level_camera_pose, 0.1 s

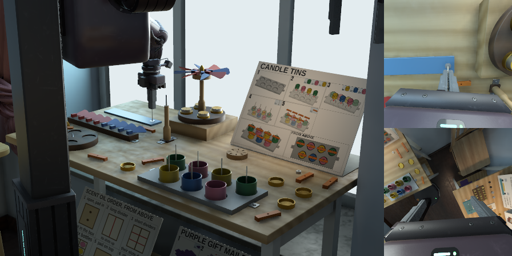R 311 170 1110, 0 100 0, 47 0 -88, 110. L -149 593 2097, 0 100 0, 66 0 -75, 2. Base. Camera 665, 0 31 95, 100 0 0
R578543527500600500547500412110 L463648774500600500566500425002 B500500500

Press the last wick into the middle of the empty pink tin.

L463640774500600500566500425000
